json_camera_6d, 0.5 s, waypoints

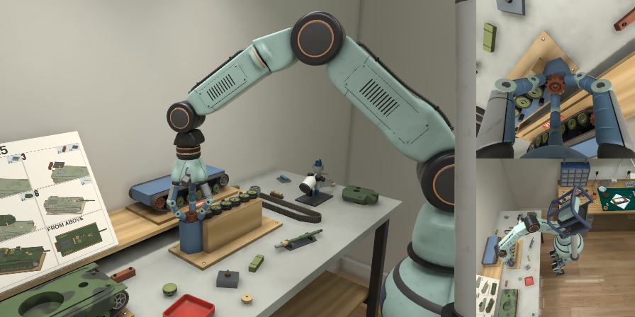R -119 140 981, 2 96 26, -89 -11 45, 33, tips 0 -26 145, 21 12 145, -20 11 145. Base. Camera 530, 0 -96 -28
{"arm": {"position": [-0.119, 0.140, 0.981], "rotation": [-0.461, 0.241, -0.854, -0.887, -0.108, 0.449], "gripper": 0.033, "thumb": [0.000, -0.026, 0.145], "index": [0.021, 0.012, 0.145], "middle": [-0.020, 0.011, 0.145]}, "base": [0.000, 0.000, 0.000]}

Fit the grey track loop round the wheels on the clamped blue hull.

{"arm": {"position": [-0.104, 0.104, 0.984], "rotation": [-0.532, 0.234, -0.814, -0.847, -0.126, 0.517], "gripper": 0.023, "thumb": [0.000, -0.018, 0.145], "index": [0.014, 0.008, 0.145], "middle": [-0.014, 0.008, 0.145]}, "base": [-0.001, 0.001, 0.000]}
